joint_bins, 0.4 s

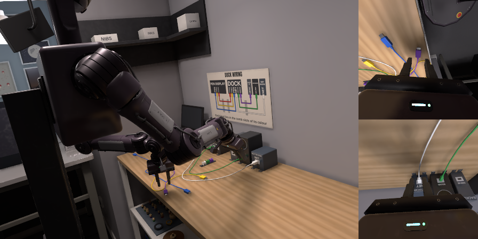R joints 34 5 -41 62 -9 -61 50, 664 -47 95, 52 -2 -85, 3 100 0, 21. L joints -2 23 -50 110 -7 -99 125, 314 89 60, 11 25 -96, -91 41 0, 34. Torso joints 918. Base. Camera -85 -836 554, 48 85 -22, 84 -52 -15

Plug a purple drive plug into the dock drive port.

128 128 128 128 128 128 128 48 131 129 122 113 131 143 132 78 128 128 128 128
